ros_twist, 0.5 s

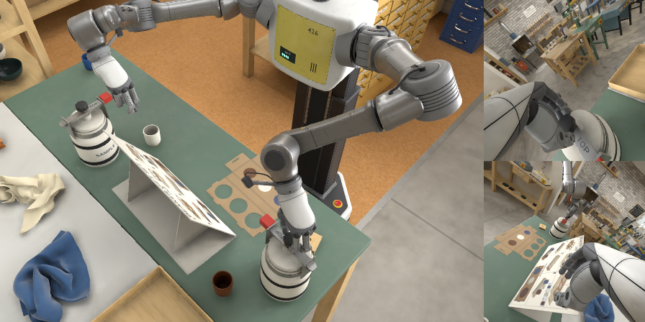R 650 -244 1184, 0 1 -100, 18 98 1, 35, tips 14 26 134, 25 77 136, 7 76 136, -11 43 71. L 656 363 1101, -1 0 -100, -37 -93 0, 31, tips 14 -23 134, 26 -70 135, 6 -71 135, -11 -45 63. Base. Camera 1134 614 2046, -48 -42 -77, -65 76 0

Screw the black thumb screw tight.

right_twist: {linear: {x: 0.000, y: 0.001, z: 0.000}, angular: {x: 0.00, y: 0.00, z: 0.00}}
right_gripper: {position: 0.035}
right_thumb: {thumb_x: 0.000, thumb_y: 0.000, thumb_z: 0.000}
right_index: {index_x: 0.000, index_y: 0.000, index_z: 0.000}
right_middle: {middle_x: 0.000, middle_y: 0.000, middle_z: 0.000}
right_ring: {ring_x: 0.000, ring_y: 0.000, ring_z: 0.000}
left_twist: {linear: {x: -0.001, y: -0.003, z: -0.001}, angular: {x: -0.01, y: 0.00, z: -2.05}}
left_gripper: {position: 0.016}
left_thumb: {thumb_x: -0.002, thumb_y: -0.001, thumb_z: 0.002}
left_index: {index_x: 0.000, index_y: 0.000, index_z: 0.000}
left_middle: {middle_x: 0.002, middle_y: 0.001, middle_z: 0.002}
left_ring: {ring_x: 0.000, ring_y: -0.003, ring_z: -0.003}
cmd_vel: {linear: {x: 0.000, y: 0.000}, angular: {z: -0.002}}
